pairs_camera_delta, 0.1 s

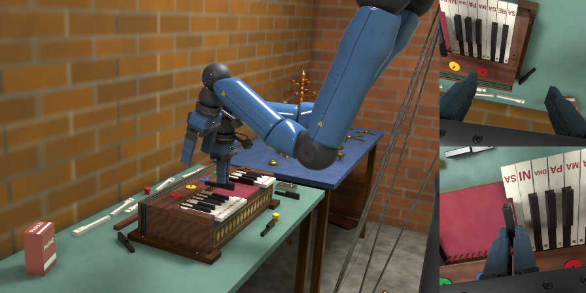R 10 102 1526, -4 96 27, -47 22 -85, 10. L -63 20 1321, -25 87 42, -48 27 -84, 94. Base. Camera 677, 4 -96 -27

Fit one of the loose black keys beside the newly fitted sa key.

R: position x=+0 y=+2 z=+0 rotation rx=+0.0 ry=-0.1 rz=+0.0 grip=-10 | L: position x=+0 y=+0 z=+0
